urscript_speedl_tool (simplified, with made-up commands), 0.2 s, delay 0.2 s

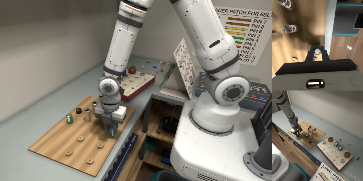R -71 494 482, 0 100 0, 96 0 -27, 24. Base. Camera 537, 3 52 85, 100 -6 0

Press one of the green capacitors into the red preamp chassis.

speedl(in_tool([0.174, -0.001, -0.059, 0.00, 0.00, -0.06]), a=5)
rq_move(223)
set_base([0.000, 0.000, 0.00])
